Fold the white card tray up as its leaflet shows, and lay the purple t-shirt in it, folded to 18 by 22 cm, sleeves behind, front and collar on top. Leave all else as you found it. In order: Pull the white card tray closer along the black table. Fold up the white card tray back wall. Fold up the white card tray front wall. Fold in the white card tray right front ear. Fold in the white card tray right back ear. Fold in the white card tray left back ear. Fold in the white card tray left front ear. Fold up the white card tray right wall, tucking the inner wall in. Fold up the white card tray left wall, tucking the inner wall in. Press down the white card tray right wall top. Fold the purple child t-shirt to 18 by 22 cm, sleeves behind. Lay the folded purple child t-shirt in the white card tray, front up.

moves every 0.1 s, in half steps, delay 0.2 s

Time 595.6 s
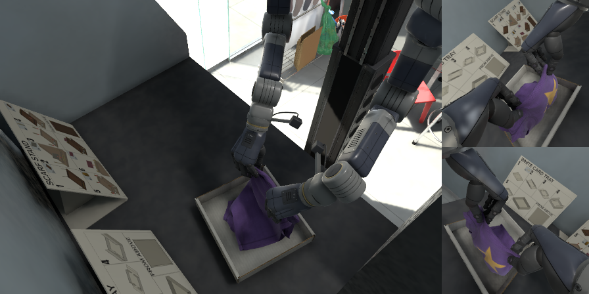C555 R515708376514599490439501420002t516533624i521550626m507551626r487547622l473549609e537661480 L528708350500599517600500505001t516468624i521451625m505452626r488453622l472451610e602661400

R486508495 L486508495
R486508495 L488508494
R488508494 L488508494
R488510496 L488508494
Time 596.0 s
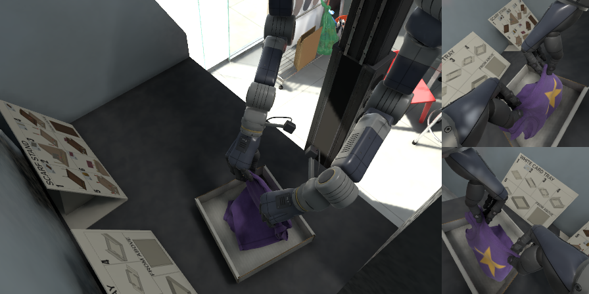C555 R511710374514599490439500420002t516533624i521550626m507551626r487547622l473549609e539661477 L525710348500599517600500505001t516468624i521451625m505452626r488453622l472451610e598661398

R488510496 L488508494
R488510496 L488508494
R488508494 L488510494
R488508494 L488510494
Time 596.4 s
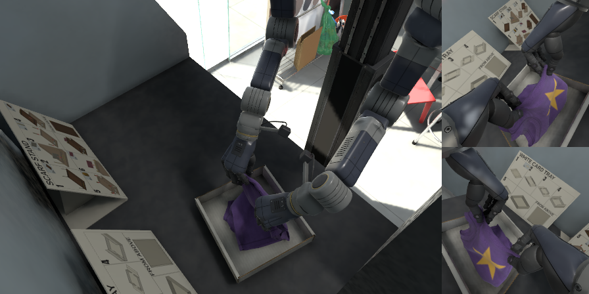C555 R508712372514599490440500420002t516533624i521550626m507551626r487547622l473549609e540661474 L522712347500599517600500505001t516468624i521451625m505452626r488453622l472451610e595661396

R488508496 L490508494
R488510496 L490508494
R490510494 L488510494
R490512496 L488512494
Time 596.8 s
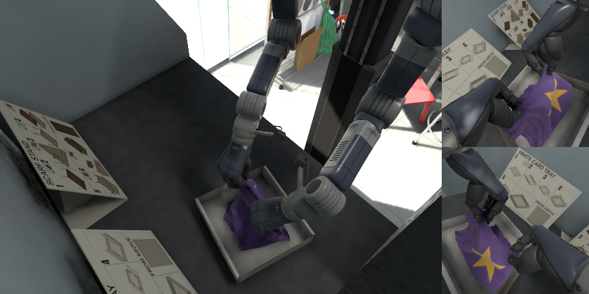C555 R505714371514599490440500420002t516533624i521550626m507551626r487547622l473549609e542660471 L519714345500599517600500505001t516468624i521451625m505452626r488453622l472451610e592660395

R490514496 L490512496
R488512496 L490512496
R490512496 L490512496
R490514496 L490512496
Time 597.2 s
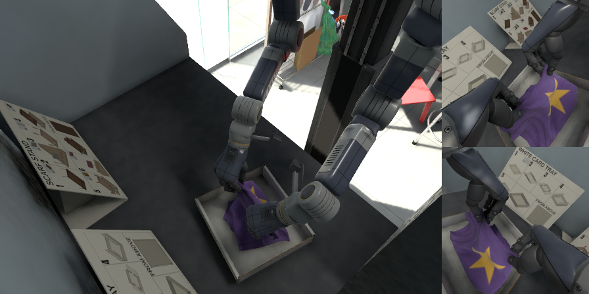C555 R503717369514599490440500420002t516533624i521550626m507551626r487547622l473549609e542660467 L516717344500599517600500505001t516468624i521451625m505452626r488453622l472451610e590660393

R490514496 L490512494
R490512496 L490512494
R490512496 L490514496
R490512496 L492514496
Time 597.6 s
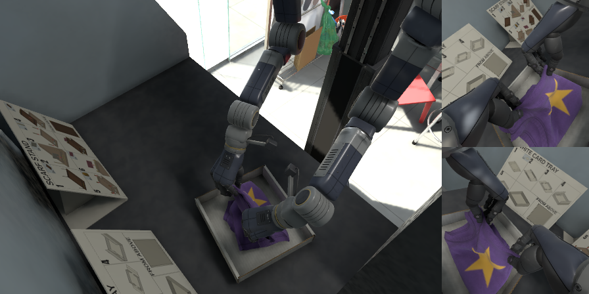C555 R500720368514598490439500420002t516533624i521550626m507551626r487547622l473549609e543659464 L514720342500599517600500505001t516468624i521451625m505452626r488453622l472451610e587659392

R490514498 L492514496
R492514498 L492512496
R494514498 L492512496
R492514498 L494514496
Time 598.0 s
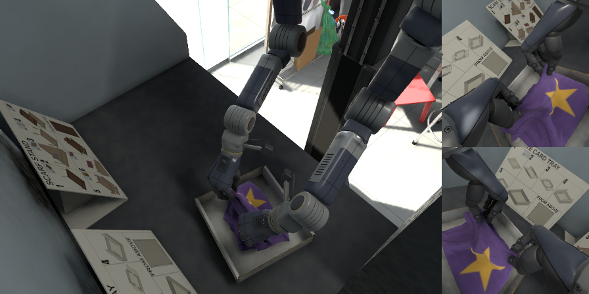C555 R498724367514599490439500420002t516533624i521550626m507551626r487547622l473549609e543659461 L511724341500599517600500505001t516468624i521451625m505452626r488453622l472451610e584659390

R492514498 L494514498
R494514498 L494514498
R494514498 L494514496
R494514498 L494514498
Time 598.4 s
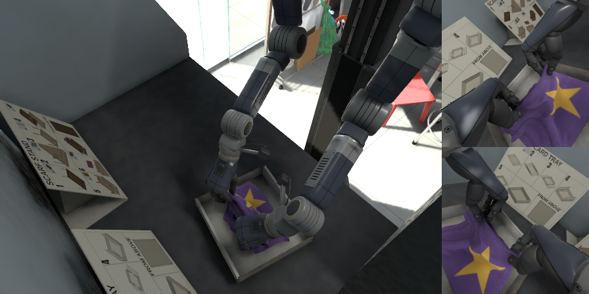C555 R496727366514599490439500420002t516533624i521550626m507551626r487547622l473549609e542658458 L509727340500599517600500505001t516468624i521451625m505452626r488453622l472451610e582658388

R496514500 L496512498
R496514500 L498514498
R496514500 L498514500
R498512500 L498512500
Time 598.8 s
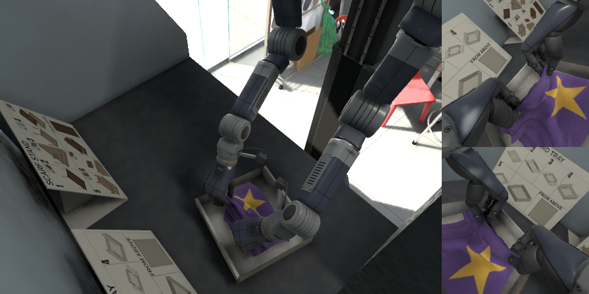C555 R494731365514599490440500420002t516533624i521550626m507551626r487547622l473549609e541657455 L508731339500599517600500505001t516468624i521451625m505452626r488453622l472451610e580657386

R500508502 L498506500
hold
hold
hold
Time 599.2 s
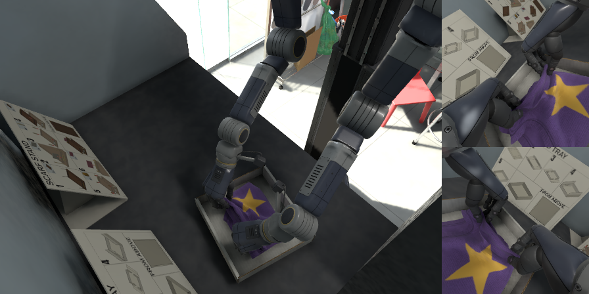C555 R494733364514599490439500420002t516533624i521550626m507551626r487547622l473549609e541657453 L507733339499599517600500505001t516468624i521451625m505452626r488453622l472451610e578656385

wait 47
R504488504e508500500 L504488504
R506476506 L508478504
R508472506 L510474506
R508474506 L508474506
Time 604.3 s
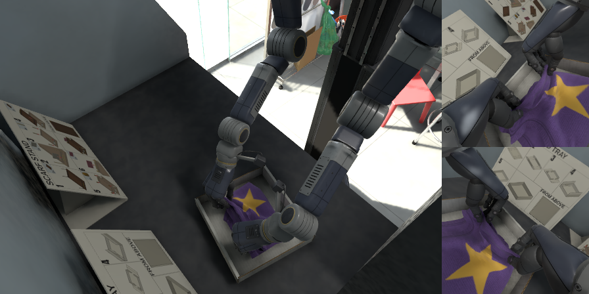C555 R494733365514599490439500420002t516533624i521550626m507551626r487547622l473549609e542657454 L507732339499599517600500505001t516468624i521451625m505452626r488453622l472451610e579657385

R508474506 L508474506
R508476506 L506474506e502500512
R508476506 L508476506
R508474506 L510474506
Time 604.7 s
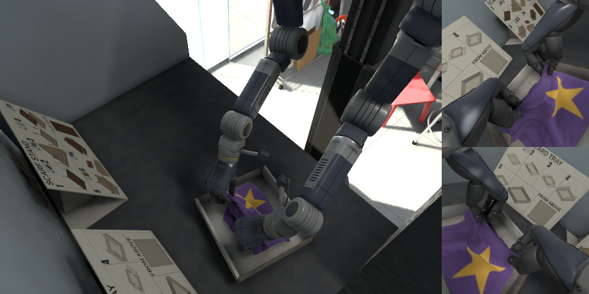C555 R496727365514599490439500420002t516533624i521550626m507551626r487547622l473549609e543658457 L509727340499599517600500505001t516468624i521451625m505452626r488453622l472451610e582658388

R510474506 L510474506
R512476508 L512476508
R512478508 L512478508
R514478507 L512478508
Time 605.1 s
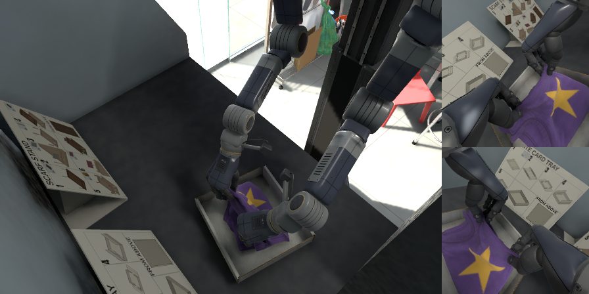C555 R498722366514599490439500420002t516533624i521550626m507551626r487547622l473549609e543658460 L511722341499599517600500505001t516468624i521451625m505452626r488453622l472451610e584659390

R514478509 L514478507
R514478507 L514476507
R514478507 L514478507
R512476510 L514478509
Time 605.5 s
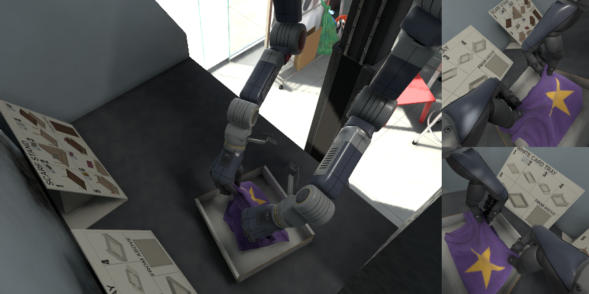C555 R500717368514599490439500420002t516533624i521550626m507551626r487547622l473549609e543659464 L514717342499599517600500505001t516468624i521451625m505452626r488453622l472451610e587659392

R514478509 L512478508
R514480509 L514478507
R514480509 L514480509
R516480509 L516480509
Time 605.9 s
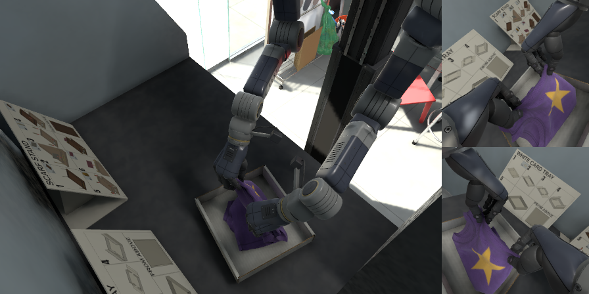C555 R503712369514599490439500420002t516533624i521550626m507551626r487547622l473549609e543660468 L517712343499599517600500505001t516468624i521451625m505452626r488453622l472451610e590660394

R516482509 L518482509
R516482509 L516482509
R516482509 L516482509
R516482509 L516482509
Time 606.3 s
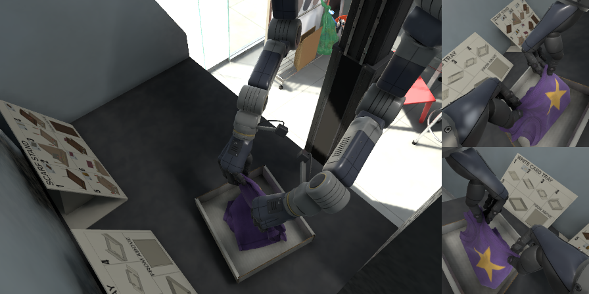C555 R507708371514599490439500420002t516533624i521550626m507551626r487547622l473549609e541660471 L520708345499599517600500505001t516468624i521451625m505452626r488453622l472451610e593660396

R516482511 L516482509
R518482511 L516482511
R518482511 L518482509
R518484509 L520484509
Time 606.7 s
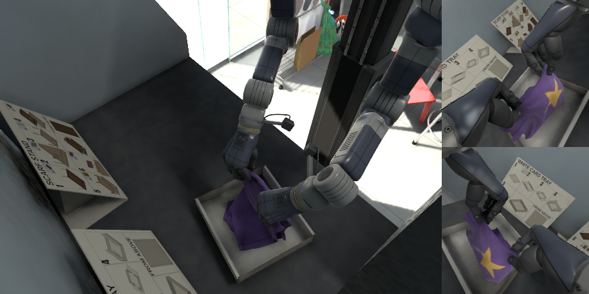C555 R510704372514599490439500420002t516533624i521550626m507551626r487547622l473549609e540661474 L524704347499599517600500505001t516468624i521451625m505452626r488453622l472451610e596661397

R520486511 L520486511
R521486513 L520486511
R523486513 L523486513
R525488513 L525488513
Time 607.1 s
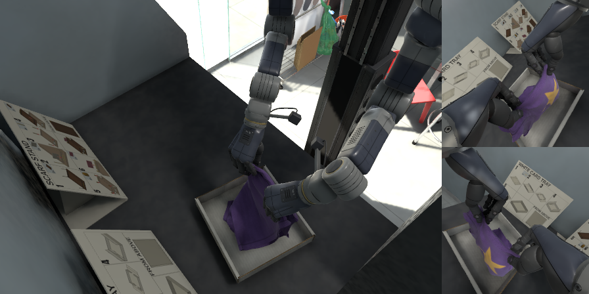C555 R514701374514599490439500420002t516533624i521550626m507551626r487547622l473549609e538661478 L528701349499599517600500505001t516468624i521451625m505452626r488453622l472451610e600661399

R525490513 L525490513
R525490513 L523490513
R521492513 L522492511
R520494511 L522494511
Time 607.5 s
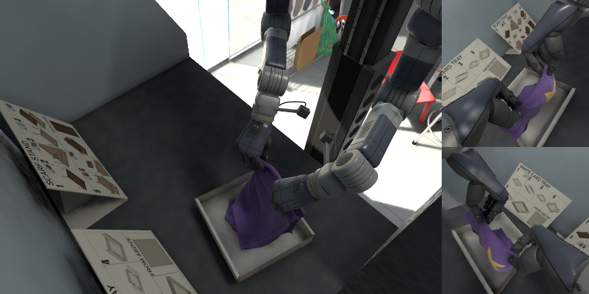C555 R519698377514599490439500420002t516533624i521550626m507551626r487547622l473549609e535661481 L533698351499599517600500505001t516468624i521451625m505452626r488453622l472451610e605661401

R520496511 L520496511
R518498511 L518498509
R512498508 L512500506
hold
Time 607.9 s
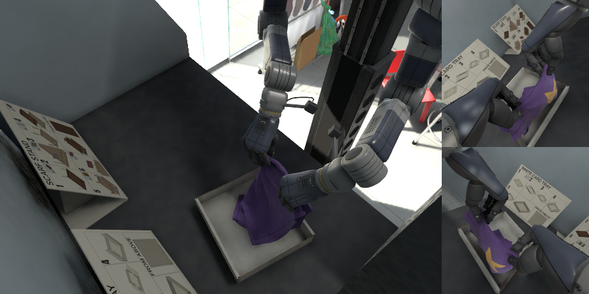C555 R524697379514599490439500420002t516533624i521550626m507551626r487547622l473549609e533661484 L537697354499599517600500505001t516468624i521451625m505452626r488453622l472451610e609660403

L502498502
R500500502
hold
hold
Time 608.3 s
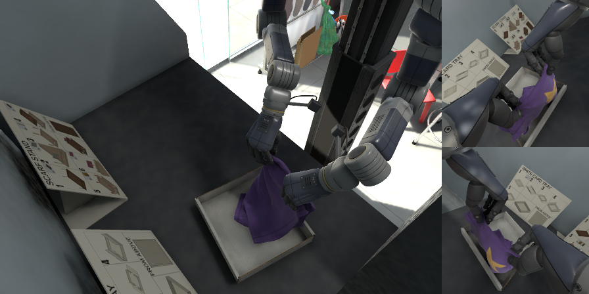C555 R525697380514599490440500420002t516533624i521550626m507551626r487547622l473549609e532661484 L539697354499599517600500505001t516468624i521451625m505452626r488453622l472451610e610660404

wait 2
R502496502 L504496504
R502492502 L506492506
R502492502 L508492504
hold
R498498500 L500500502
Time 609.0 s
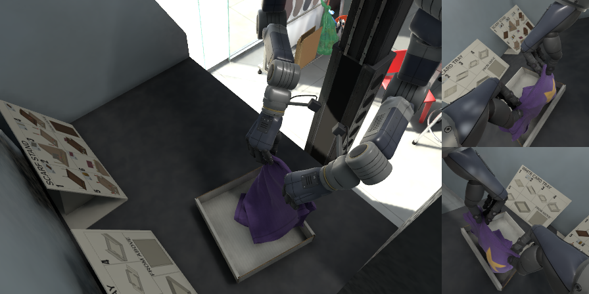C555 R525696380514599490439500420002t516533624i521550626m507551626r487547622l473549609e532661484 L540696355499599517600500505001t516468624i521451625m505452626r488453622l472451610e611660404

R494502498 L496502500
R492506498 L490506496
R488508496 L486508493
R486510495 L486508493
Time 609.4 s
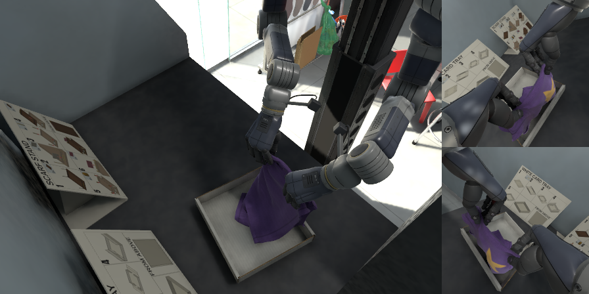C555 R525696380514599490440500420002t516533624i521550626m507551626r487547622l473549609e533661484 L540696355499599517600500505001t516468624i521451625m505452626r488453622l472451610e611660404

R486510493 L486508493
R486508495 L484510493
R484508495 L484510495
R484510495 L484508493
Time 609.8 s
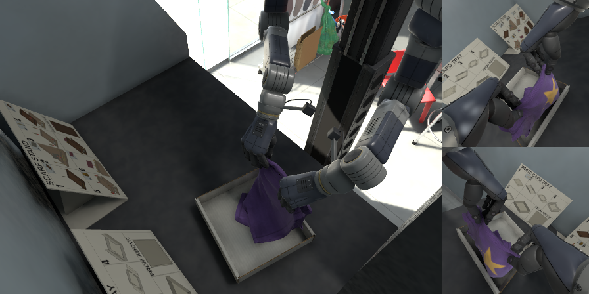C555 R522698378514599490440500420002t516533624i521550626m507551626r487547622l473549609e534661482 L536698353500599517600500505001t516468624i521451625m505452626r488453622l472451610e608660403

R484510495 L484508493
R486508495 L484508493
R486510493 L484510493
R484510493 L484510493
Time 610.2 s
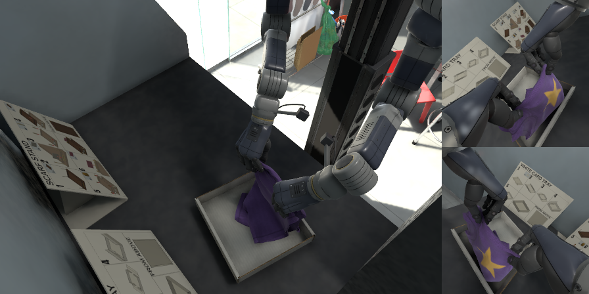C555 R518701376514599490440500420002t516533624i521550626m507551626r487547622l473549609e536661480 L532701351500599517600500505001t516468624i521451625m505452626r488453622l472451610e604661401

R484510495 L484508493
R486510495 L486510493
R486510495 L486510493
R486510495 L486510493
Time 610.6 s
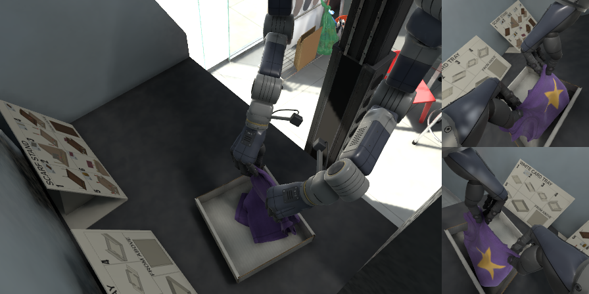C555 R514703374514599490439500420002t516533624i521550626m507551626r487547622l473549609e538661478 L528703349500599517600500505001t516468624i521451625m505452626r488453622l472451610e600661399

R484510495 L484510493
R484510495 L484510493
R486510493 L486510493
R486510493 L486510493
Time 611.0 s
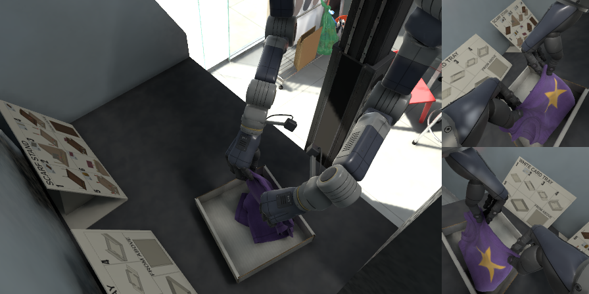C555 R511706372514599490440500420002t516533624i521550626m507551626r487547622l473549609e539661475 L525706347500599517600500505001t516468624i521451625m505452626r488453622l472451610e597661397

R486510495 L486510493
R486512495 L486510495
R488514496 L488512494
R488512496 L488514494
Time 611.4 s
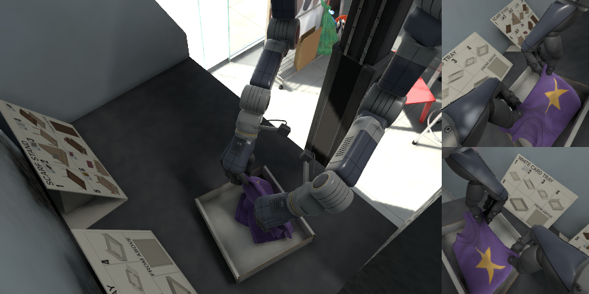C555 R507708370514599490440500420002t516533624i521550626m507551626r487547622l473549609e541660471 L521708345500599517600500505001t516468624i521451625m505452626r488453622l472451610e593660395

R488512494 L486512495
R486514495 L488512494
R488514494 L488514494
R488512496 L488514494
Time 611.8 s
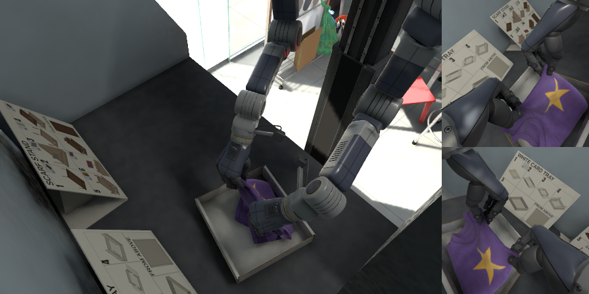C555 R504712369514599490439500420002t516533624i521550626m507551626r487547622l473549609e542660468 L518712343500599517600500505001t516468624i521451625m505452626r488453622l472451610e590660394

R488512496 L488512494
R488514494 L488512494
R488514496 L490514494
R488514496 L490514494
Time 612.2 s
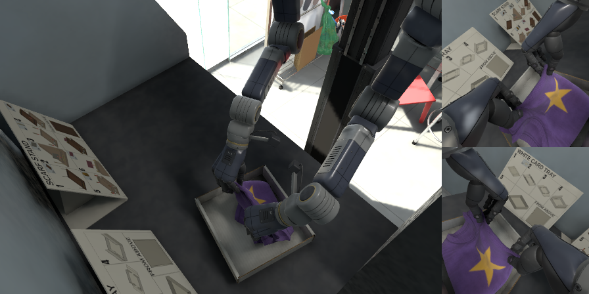C555 R501715367514599490440500420002t516533624i521550626m507551626r487547622l473549609e542659465 L515715341500599517600500505001t516468624i521451625m505452626r488453622l472451610e587659392

R490514496 L490514496
R492514496 L490514496
R490514496 L490514496
R490516498 L490514496
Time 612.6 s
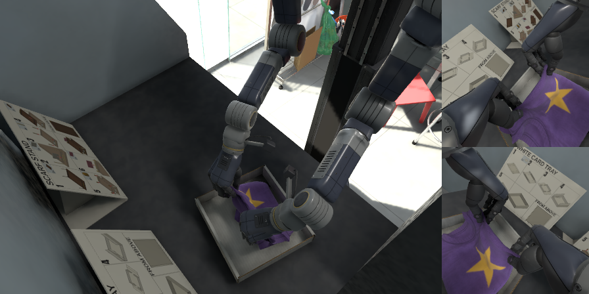C555 R499718366514599490440500420002t516533624i521550626m507551626r487547622l473549609e542659461 L512718340500599517600500505001t516468624i521451625m505452626r488453622l472451610e585659390

R492516496 L492514496
R492514496 L492514496
R490514498 L492514496
R490514498 L492514496
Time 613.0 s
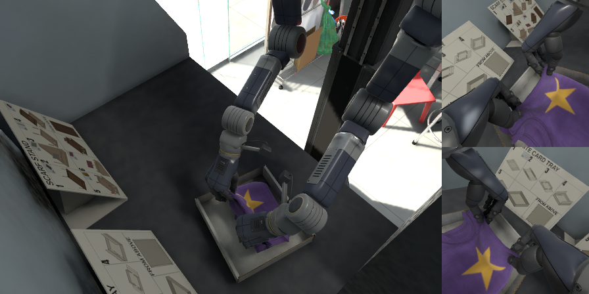C555 R496722364514598490440500420002t516533624i521550626m507551626r487547622l473549609e542658458 L510722339500599517600500505001t516468624i521451625m505452626r488453622l472451610e582658388

R492514498 L492514496
R494514498 L492514496
R494516498 L494514498
R494514498e501494482 L496514498
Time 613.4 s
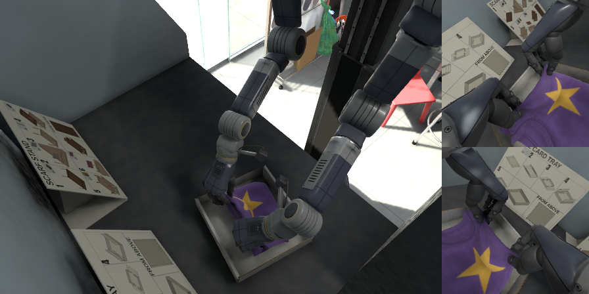C555 R494726363514599490439500420002t516533624i521550626m507551626r487547622l473549609e541657455 L508726338499599517600500505001t516468624i521451625m505452626r488453622l472451610e579657386

R494514500 L496514498
R496514500 L496514498
R496514500 L496514498
R496514498 L496512498
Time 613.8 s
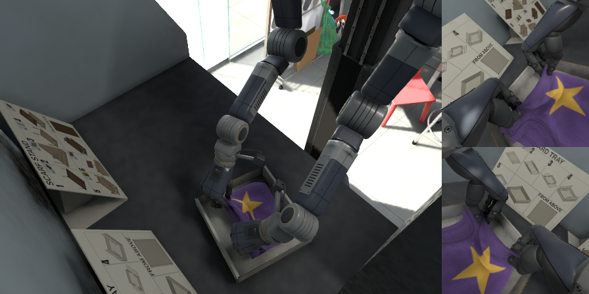C555 R493729363514599490439500420002t516533624i521550626m507551626r487547622l473549609e541656452 L506729337500599517600500505001t516468624i521451625m505452626r488453622l472451610e577656384

R496512500 L496512500
R498506502 L498508500
hold
R500500502
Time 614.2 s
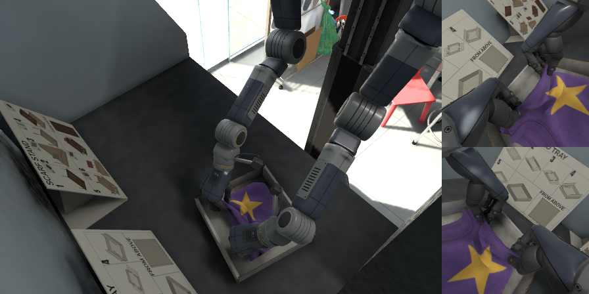C555 R492733362514599490440500420002t516533624i521550626m507551626r487547622l473549609e540656450 L505733336500599517600500505001t516468624i521451625m505452626r488453622l472451610e576655383

hold
hold
hold
hold
